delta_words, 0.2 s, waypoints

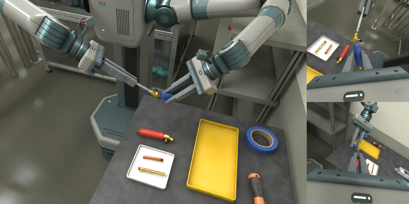R -43 453 549, 82 57 -4, 9 -20 -98, 9. L 82 537 569, -69 72 3, -26 -29 92, 26. Camera 680, 4 70 71, 100 -5 0

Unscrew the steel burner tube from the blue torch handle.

R left 1 away 2 tipnear 50 ccw 35 tipleft 2 close 9 L right 0 tipaway 0 close 10
